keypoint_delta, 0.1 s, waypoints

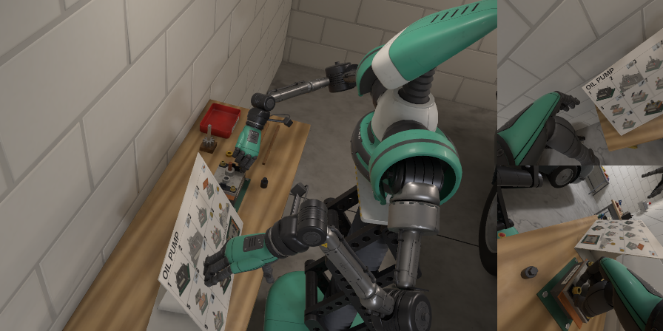R 90 1046 1154, -30 95 1, -2 1 -100, 2, tips 12 35 123, 16 61 124, 7 43 66, -9 40 58, -22 40 53. L 68 790 554, 0 100 0, 100 0 -9, 96, tips 15 12 123, 21 -106 124, 4 -106 125, -13 -107 122, -28 -104 102. Base. Camera 1132, 7 67 74, 99 -11 0

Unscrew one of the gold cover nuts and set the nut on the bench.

R497499484516500530494499527t504502500i500502500m500500505r500500505l500499504 L500500499500500501500500501 B500500500
